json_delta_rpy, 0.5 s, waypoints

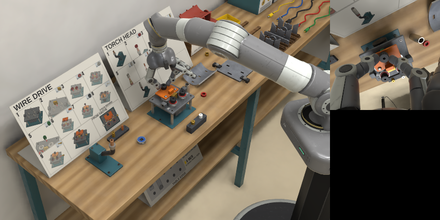R 481 -462 993, -10 -2 -99, -99 -12 10, 20, tips 0 -25 176, 30 121 160, 0 18 178, -30 122 159. Base. Camera 878 988 2221, -20 -71 -68, -96 26 0

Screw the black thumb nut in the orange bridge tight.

{"arm": {"position": {"x": 0.2, "y": -0.6, "z": -0.4}, "rotation": {"roll": 0.2, "pitch": 0.2, "yaw": -60.3}, "grip": 0.03, "thumb": {"thumb_x": 0.0, "thumb_y": 9.6, "thumb_z": -3.6}, "index": {"index_x": 0.0, "index_y": -15.0, "index_z": 10.3}, "middle": {"middle_x": 0.0, "middle_y": -14.2, "middle_z": -5.2}, "ring": {"ring_x": 0.0, "ring_y": -14.5, "ring_z": 10.8}}, "base": {"forward": -0.2, "left": 0.0, "turn_left": 0.0}}
